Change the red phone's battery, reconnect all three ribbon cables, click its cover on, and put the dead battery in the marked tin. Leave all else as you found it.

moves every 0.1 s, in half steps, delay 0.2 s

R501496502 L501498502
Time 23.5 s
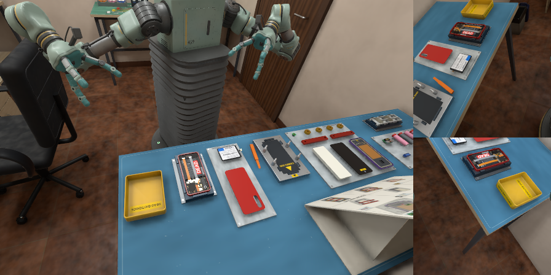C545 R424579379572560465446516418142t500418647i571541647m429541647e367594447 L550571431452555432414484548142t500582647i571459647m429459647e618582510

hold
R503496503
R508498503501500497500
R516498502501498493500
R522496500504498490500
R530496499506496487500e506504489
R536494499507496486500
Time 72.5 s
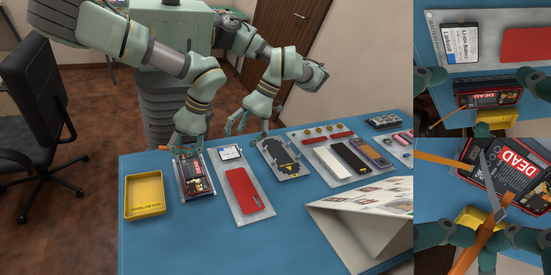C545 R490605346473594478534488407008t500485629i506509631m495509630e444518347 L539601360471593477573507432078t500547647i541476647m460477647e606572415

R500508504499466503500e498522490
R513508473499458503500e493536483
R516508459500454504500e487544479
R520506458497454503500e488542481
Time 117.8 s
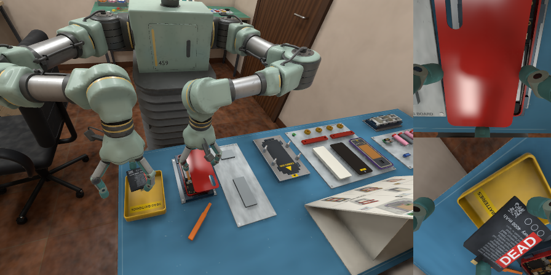C545 R464605315502597477576513564095t500439646i552528646m460525647e394554341 L503617346501600500434501425085t500549646i545474647m456475647e566549374

hold
hold
L501506502
L499514503500498500500
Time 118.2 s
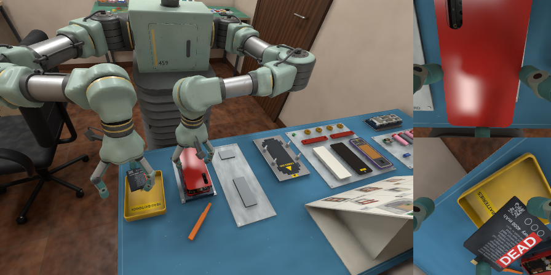C545 R464605315502597477576513564095t500439646i552528646m460525647e394554341 L500617347500600500434500425085t500549646i545474647m456475647e565549373

L499524503
L499530503
L501526502498498501500
L501520502
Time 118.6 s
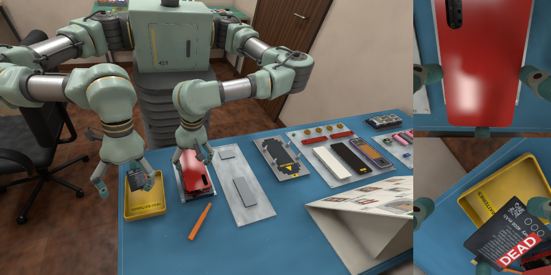C545 R464605315502597477576513564095t500439646i552528646m460525647e394554341 L500621347501600500434501425085t500549646i545474647m456475647e564551373

L501512504
hold
L501500502
L501500502
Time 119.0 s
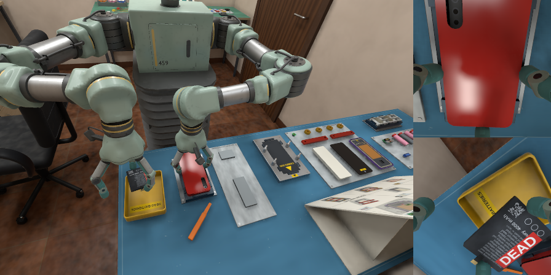C545 R464605315502597477576513564095t500439646i552528646m460525647e394554341 L500624347500600500435500424084t500549646i545475647m457475646e564553373

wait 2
Lt500499500i499501500
Lt500501500i500500501m500500501
Lt500502500i501499500m499499500
Lt500503500i502499500m497498500
Lt500503500i503498500m496498500
Li502499500
Li500500499m496498500
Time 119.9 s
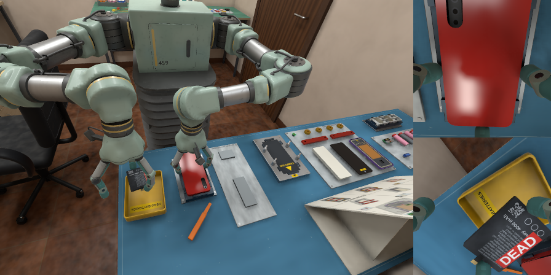C545 R464605315502597477576513564095t500439646i552528646m460525647e394554341 L500624347500600500435500424088t500552646i547473647m456475646e564553373

Li499501500
L501492502m498499500
L501482502m499500500
L501470502500500500500t500501500m501500500
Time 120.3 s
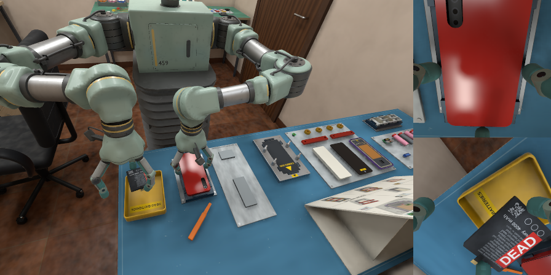C545 R464605315502597477576513564095t500439646i552528646m460525647e394554341 L500624347500600500435500424092t500553646i547473647m452473646e564553373

L501466504m501500500
L501470504i500499499
hold
L501490502
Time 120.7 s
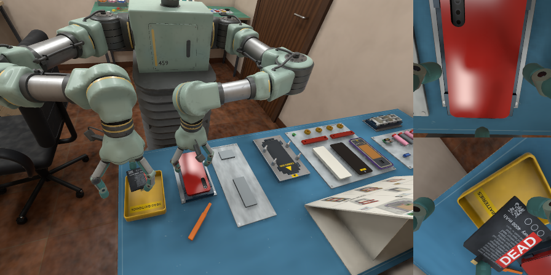C545 R464605315502597477576513564095t500439646i552528646m460525647e394554341 L500619347500600500435500424092t500554646i547473647m453473646e564550373

hold
hold
L502494499496500500500t500492500i492505500m508505500
L504490494490500497500t500488500i489506500m511506500
L507484486480502493500t500488500i489506500m511506500
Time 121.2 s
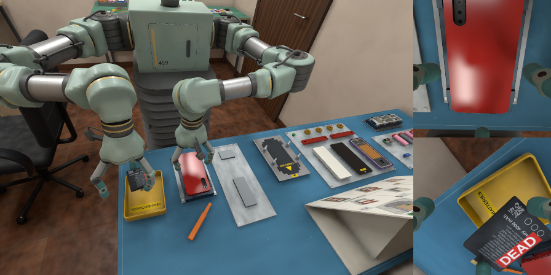C545 R464605315502597477576513564095t500439646i552528646m460525647e394554341 L500618347500600500435500424092t500554646i547473646m453473646e564550373

L511480478472502490500t500488500i490506500m510506500
L512476471465502488500t500489500i490506500m510506500
L513472469460502486500t500488500i490506500m510506500
L513472469458502487500t500488500i490506500m510506500
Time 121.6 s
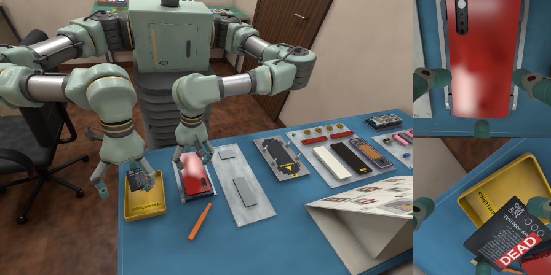C545 R464605315502597477576513564095t500439646i552528646m460525647e394554341 L501616344504599489434494425063t500539646i535480646m465480646e564546373

L512474471461502488500t500488500i490506500m510506500
L511480478470502490500t500488500i490506500m510506500
L507486484478502494500t500490500i490506500m510506500
Lt500495500i496502500m504502500
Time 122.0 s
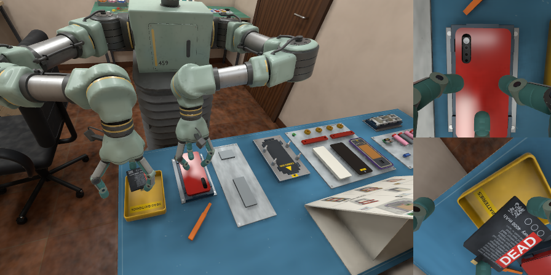C545 R464605315502597477576513564095t500439646i552528646m460525647e394554341 L503612338511593466432482428035t500524647i523487646m477487647e563540374

L501494497t500497500i496502500m504503500
Lt500497499i496502498m504502498
Lt500489495i486508493m514508493
Lt500497499i496502499m504502499
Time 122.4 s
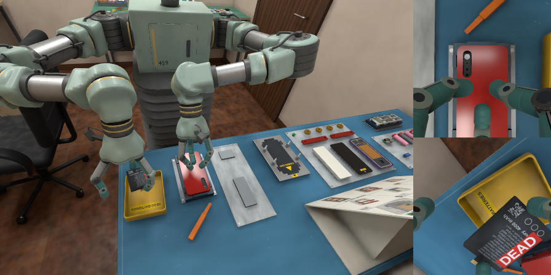C545 R464605315502597477576513564095t500439646i552528646m460525647e394554341 L504611336513591460432479430020t500517647i516491647m484491647e563539374

Lt500492496i490506495m510506495
Lt500506503i506497504m494497504
hold
L501502504
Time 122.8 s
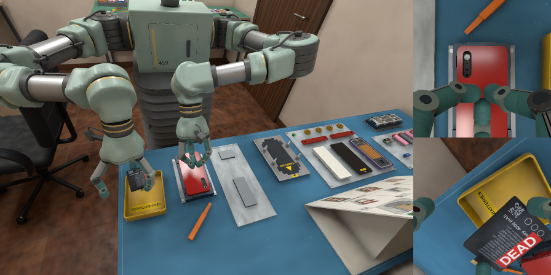C545 R464605315502597477576513564095t500439646i552528646m460525647e394554341 L504611336513591460431479430001t500509643i507496643m493496643e563539374

L501512504
L501526504
L501542504
L501548504
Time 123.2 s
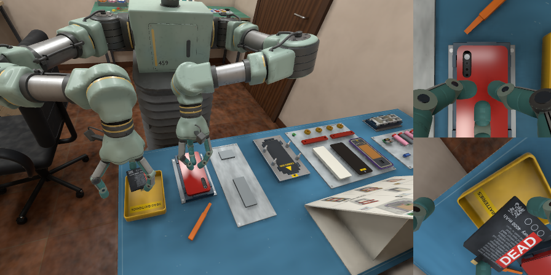C545 R464605315502597477576513564095t500439646i552528646m460525647e394554341 L504612336513591460432479430015t500516647i514492646m486493647e563541373

L501546504500498500500
L501538502
L501534504
L501530502
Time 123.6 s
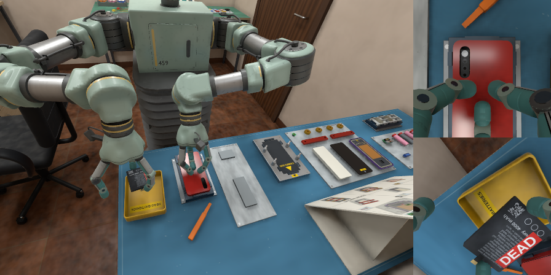C545 R464605315502597477576513564095t500439646i552528646m460525647e394554341 L504620336513591460432479430015t500516647i514492647m486492647e562546372

L503532501m496498502
L504522499m492495505
L506506498m489494506
L506480498m487493507
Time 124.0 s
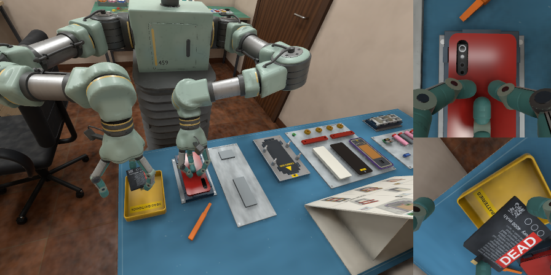C545 R464605315502597477576513564095t500439646i552528646m460525647e394554341 L503623337513590459432478430010t500516647i514492646m494496642e562548372

L506448498m486492508
L504428500m486491507
L501426504m493496503
L500448506m502501499
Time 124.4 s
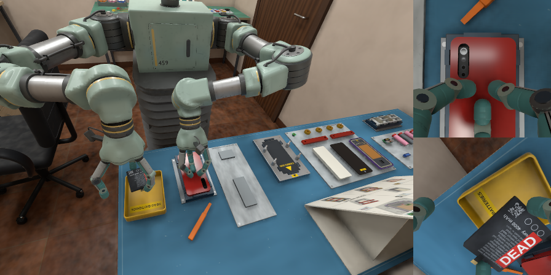C545 R464605314502597478576513564095t500439646i552528646m460525647e394554341 L504619336513591460432479430018t500516647i514492647m484491648e562544373

L500470504m506503497
L501488502m506503497
hold
hold
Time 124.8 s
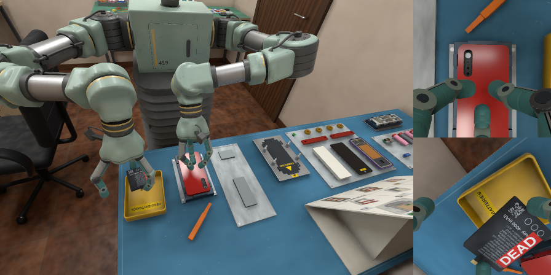C545 R464605315502597477576513564095t500439646i552528646m460525647e394554342 L504611336513591460432479430018t500516647i514492647m484490648e563539374

Lm501501500
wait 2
R501504502503500501500 L503498501501496502500t500504500i503498500m496498500
R500514500508502503500 L504498499501490504500t500509500i507495500m492495500
R502536499517502506500 L506496493501480508500
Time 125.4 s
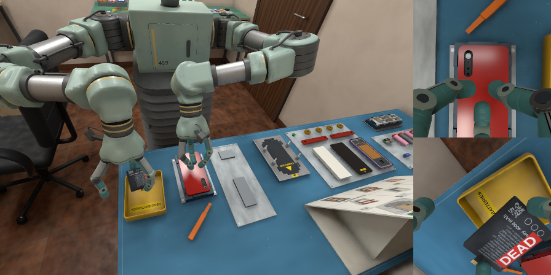C545 R464605315502597477576513564095t500439646i552528646m460525647e394554341 L504611336513591460432479430016t500516647i514492647m486492647e563539374

R501552497525502507500 L509496490503472512500i505497500m495497500
R501570497527502509500 L512494487503464514500
R501578497525500507500 L513496484504458516500
R502578499515500505500 L515496483505456517500
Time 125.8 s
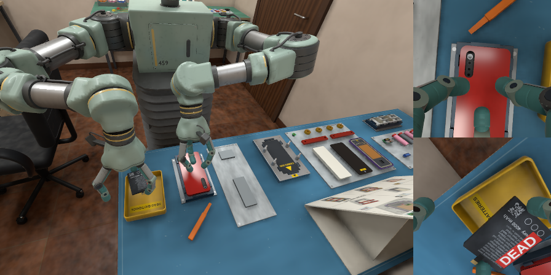C545 R464612314499599487576509564095t500439646i552528646m460525647e397558340 L505610335513592463442477422033t500525647i521488647m479488647e563541374

R501570502 L515496483505454517500
R501554504 L515494483505456517500
R501536504500500500500 L513494484505456517500
R501518502 L516494485505456517500
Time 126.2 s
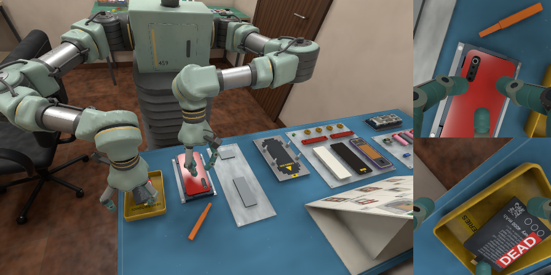C545 R464625314496600496576505565095t500439646i552528646m460525647e400565340 L507610332513594469466475409033t500525647i521488647m479487647e565544374

L515494483503454518500
L515496483503454518500
L513496484505454517500
L515496483507454517500
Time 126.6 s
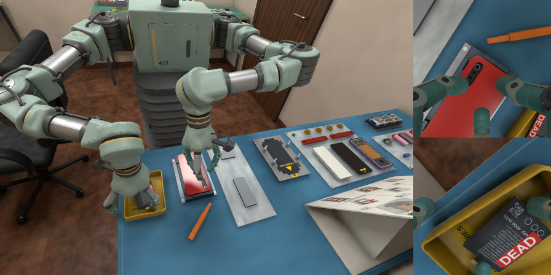C545 R464629314496600496576505565095t500439646i552528646m460525647e400567341 L509610329511596475493475403033t500525647i521488647m479487647e566547374

L515494483506454515500
L515496483505454513500
L513494484506454510500
L513494484507454508500
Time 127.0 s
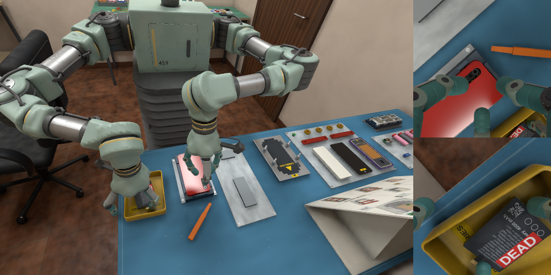C545 R464629314496600496576505565095t500439646i552528646m460525647e400567341 L511609326507598481521479404033t500525647i521488647m479487647e567550374

L513494484507454508500
L513496484507454508500
L513496484507454508500
L513496484507454508500e484518491
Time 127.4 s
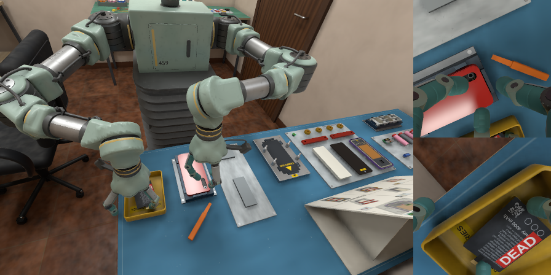C545 R464629314496600496576505565095t500439646i552528646m460525647e400567341 L514609323507599487547485413033t500525647i521488647m479487647e565551374

L515494483507452508500
L516496485508452510500
L516494485507452508500
L514496486507456508500
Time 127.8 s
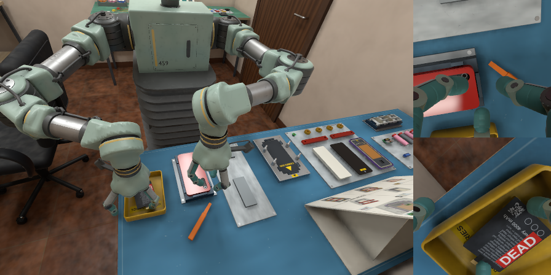C545 R464629314496600496576505565095t500439646i552528646m460525647e400567341 L516609320505600493569492428033t500525647i521488647m479487647e564553373

L512496487507460506500
L509496490505468507500
L506496493504478505500
hold
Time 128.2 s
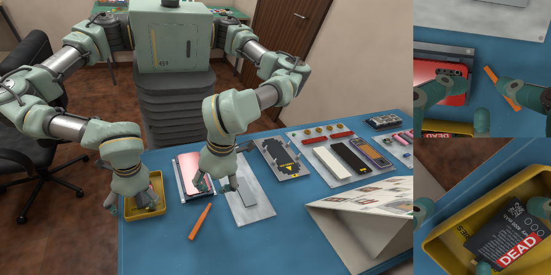C545 R464629314496600496576505565095t500439646i552528646m460525647e400567341 L518608317502600499586498448033t500525647i521488647m479487647e562554372

hold
L501498504500498500500
hold
hold
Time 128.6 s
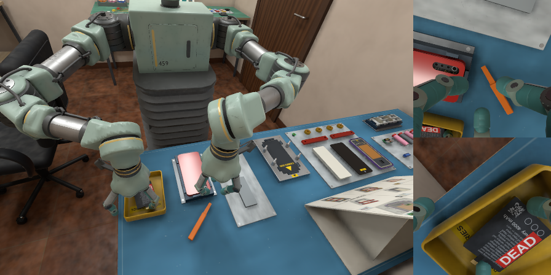C545 R464629314496600496576505565095t500439646i552528646m460525647e400567341 L518608316500600500589500454033t500525647i521488647m479487647e562554372

hold
Ri497499500m503499500 L501496502
Ri500500501m500500501
Rt500498500i501501500m499501500
Rt500497500i502502500m497502500
Rt500499500
